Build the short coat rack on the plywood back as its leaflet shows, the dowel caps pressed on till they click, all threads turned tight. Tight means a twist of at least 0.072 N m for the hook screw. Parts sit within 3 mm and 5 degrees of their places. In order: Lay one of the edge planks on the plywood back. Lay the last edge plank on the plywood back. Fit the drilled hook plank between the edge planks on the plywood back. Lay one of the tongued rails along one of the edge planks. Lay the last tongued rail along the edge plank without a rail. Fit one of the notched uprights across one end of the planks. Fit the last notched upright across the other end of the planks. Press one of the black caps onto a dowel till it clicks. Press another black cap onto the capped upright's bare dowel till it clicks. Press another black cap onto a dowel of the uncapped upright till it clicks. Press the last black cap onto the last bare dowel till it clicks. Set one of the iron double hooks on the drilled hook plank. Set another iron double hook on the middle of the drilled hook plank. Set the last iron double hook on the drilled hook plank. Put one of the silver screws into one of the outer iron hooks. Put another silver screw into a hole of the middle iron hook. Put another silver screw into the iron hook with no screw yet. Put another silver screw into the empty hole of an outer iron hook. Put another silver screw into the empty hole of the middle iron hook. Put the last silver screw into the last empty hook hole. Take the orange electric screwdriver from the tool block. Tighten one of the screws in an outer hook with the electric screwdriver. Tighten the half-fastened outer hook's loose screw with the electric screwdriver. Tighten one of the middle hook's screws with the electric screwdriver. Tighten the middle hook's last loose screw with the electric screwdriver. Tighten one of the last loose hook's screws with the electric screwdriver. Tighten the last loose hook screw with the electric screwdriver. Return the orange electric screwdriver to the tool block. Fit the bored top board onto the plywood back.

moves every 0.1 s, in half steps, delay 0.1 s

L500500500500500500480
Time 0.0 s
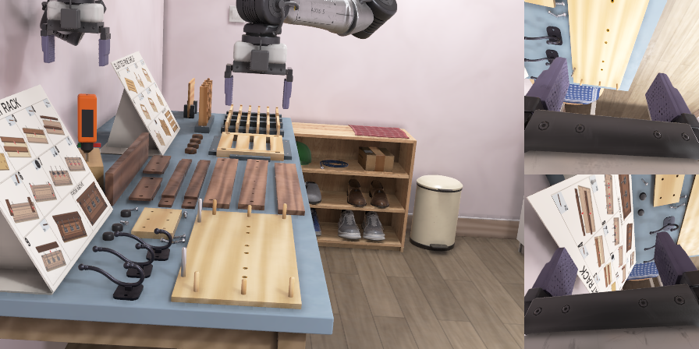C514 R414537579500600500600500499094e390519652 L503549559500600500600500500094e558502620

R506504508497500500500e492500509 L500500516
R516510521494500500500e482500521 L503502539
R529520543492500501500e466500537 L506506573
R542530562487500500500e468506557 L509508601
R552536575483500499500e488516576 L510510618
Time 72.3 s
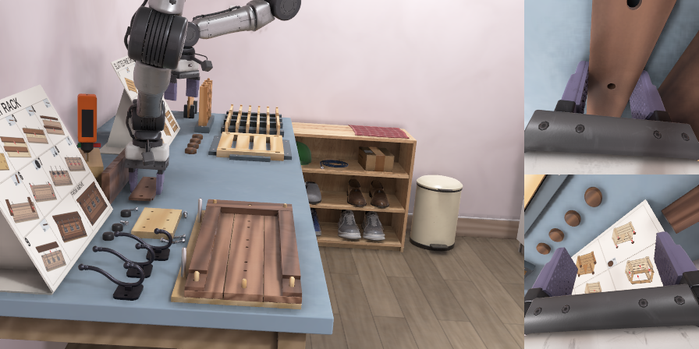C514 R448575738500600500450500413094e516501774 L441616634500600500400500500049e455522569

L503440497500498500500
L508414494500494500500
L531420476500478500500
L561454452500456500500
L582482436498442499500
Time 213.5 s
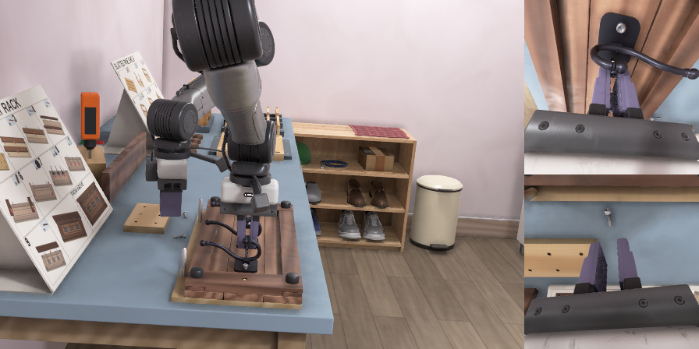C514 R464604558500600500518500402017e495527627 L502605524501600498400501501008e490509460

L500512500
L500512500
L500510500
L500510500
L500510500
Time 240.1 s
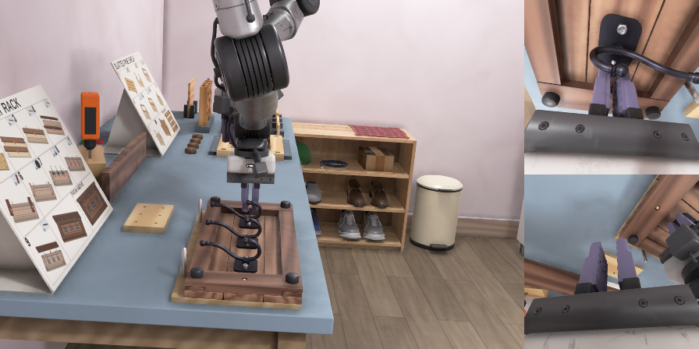C514 R491578610500600500564500423015e522500679 L502606579503600496400503500008e500525507

L500512500
L500510500
L500510500
L500508500
L500504500
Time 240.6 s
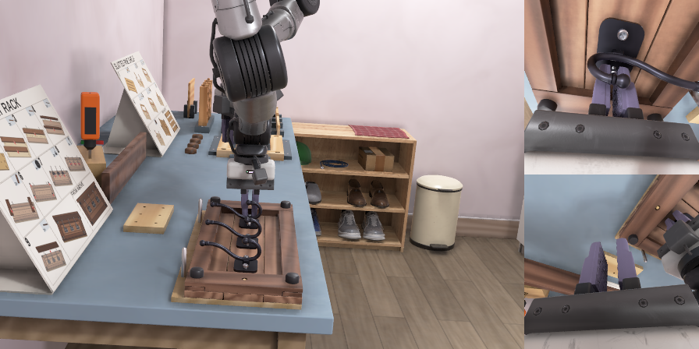C514 R491578610500600500564500423015e522500679 L503610579503600496400503500008e499525508

hold
hold
L500500500
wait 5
L499500502500500500510
hold
hold
hold
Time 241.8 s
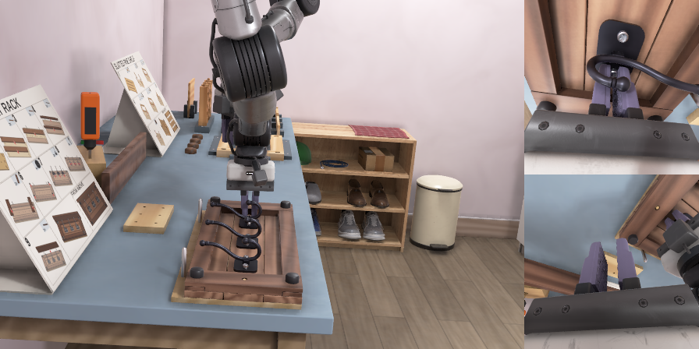C514 R491578610500600500564500423015e522500679 L502610579503600496400503500008e499525509

hold
hold
L501490498
L500472500
L502448501
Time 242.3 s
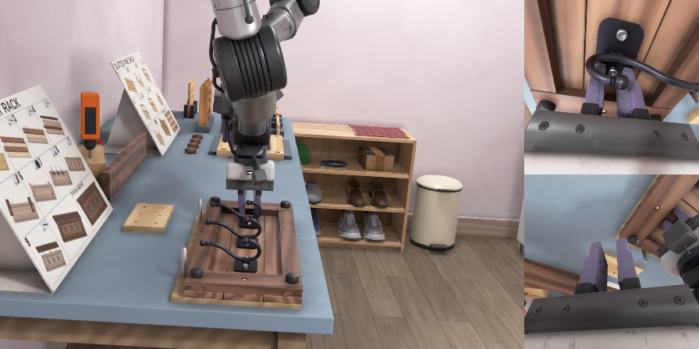C514 R491578610500600500564500423015e522500679 L502609579503600496400503500018e499525508

L503422500
L501416498
L500434500
L499458502
L500482500
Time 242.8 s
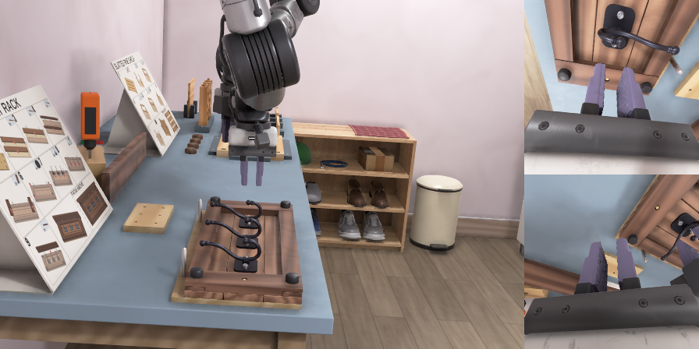C514 R491578610500600500564500423015e522499679 L503591579503600496400503500018e504523502

hold
hold
L500500500
B500497500
B500486500
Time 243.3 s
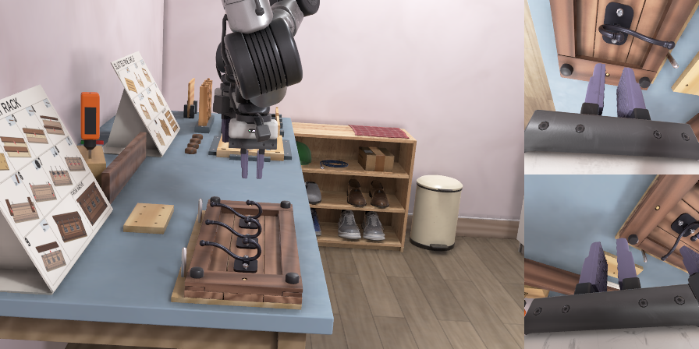C514 R491578610500600500564500423015e522500679 L503588579503600496400503500018e504522501

B500470500
L499500507500500500500 B500456500
L499500507 B500449500
B500448500
B500452500
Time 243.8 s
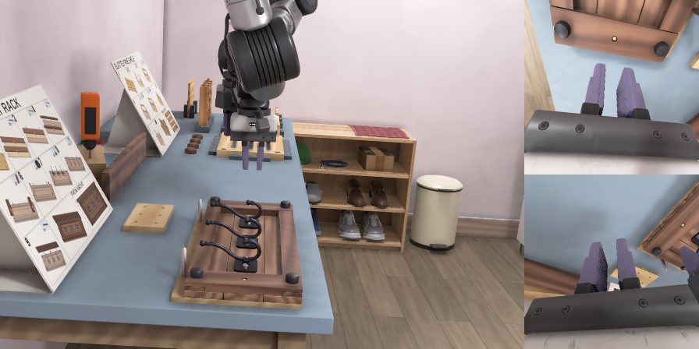C514 R491578631500600500564500423015e522500696 L503588599503600496400503500018e504522519

B500463500
B500478500
hold
hold
hold
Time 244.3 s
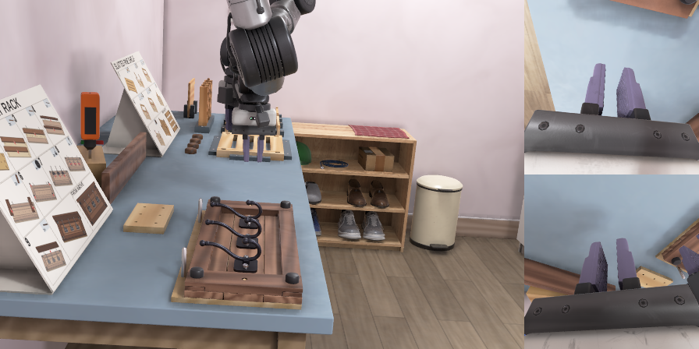C514 R491578645500600500564500423015e522499714 L503588614503600496400503500018e504522536

hold
hold
hold
hold
Le473510498
Le440520497
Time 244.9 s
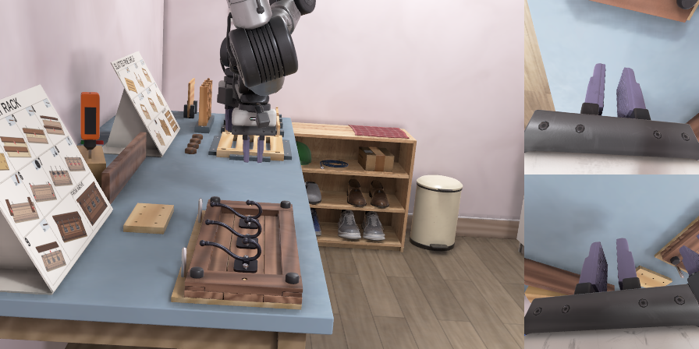C514 R492578644500600500564500423015e522500713 L503588613503600496400503500018e504522536

Le423524498
Le418522504
Le419518510
Le419516516
Le418512520
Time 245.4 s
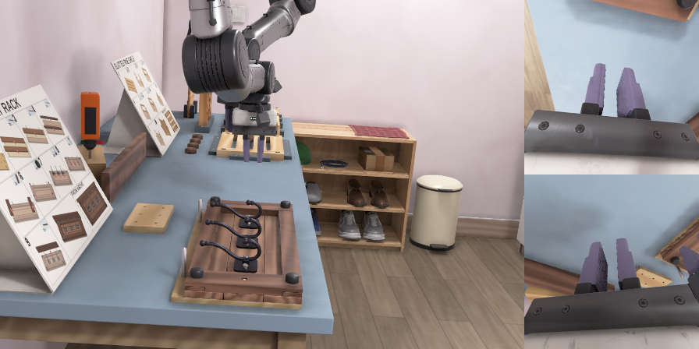C514 R491578644500600500564500423015e522499713 L503588613502600496400502500018e485528536

Le420508527
Le420504532
Le421502538
Le424496543
Le426492548
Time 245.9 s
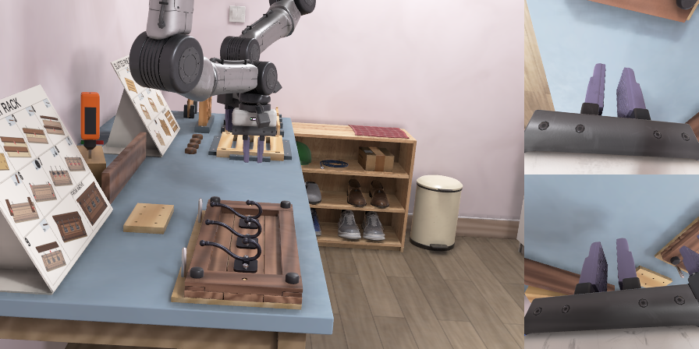C514 R491578644500600500564500423015e522500713 L503589613502600496400502500018e463530544

R500494500 L500490503500500500540e435490547
R500476500 L499470502500500500540e452492533
R500454503 L502444501500500497540e473494514
R495432512 L503414500500500497540e485496506
R486430530 L497394503500500500540e489496507
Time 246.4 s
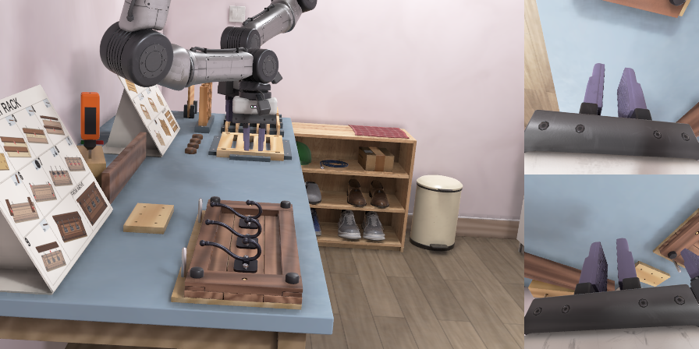C514 R491571645500600500564500423015e523498714 L503579613503600496400503500024e448528553

R471456562 L486386507500498500533e490496512
R461482587 L464402512500496500500e480494512
R455494598 L424444522499492502500e459488505
R456500596 L395480529500488503500e444482495
R458500590 L381496533500486503500e438478490
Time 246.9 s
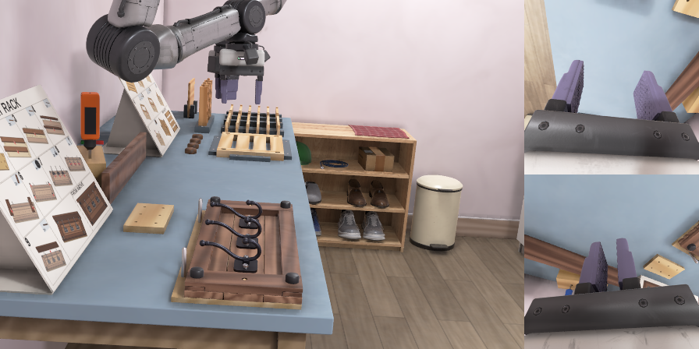C514 R482562665500600500564500423015e515487732 L491556616503600496400502496061e442526555

R466500578 L382500534502484501500e441476490
R474500559 L382500534502486501500
R483502536 L382500532500486503500
R493500515 L382500532500486503500
L384500533502486501500
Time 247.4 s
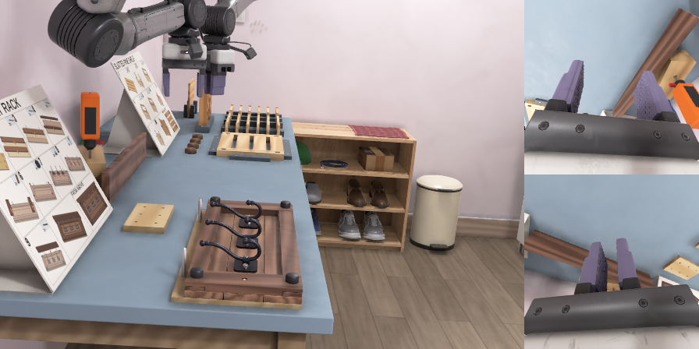C514 R475562681500600500564500423015e502475746 L458556625502600497402501482061e426519552

L384500533502486501500
L385500531500486503500e455472510
L384500533502486504500e456470512
L384500533503486503500
L391500531502486501500
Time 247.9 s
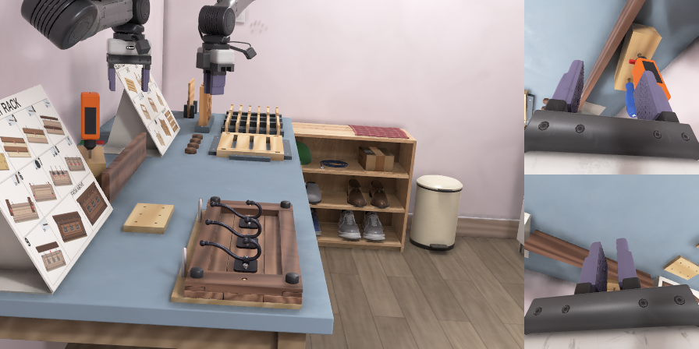C514 R475562681500600500564500423015e502475747 L426556634500600498405500469061e414512554

L402498527502488501500
L425498521500492503500
L454500514500494503500
L482500506
hold
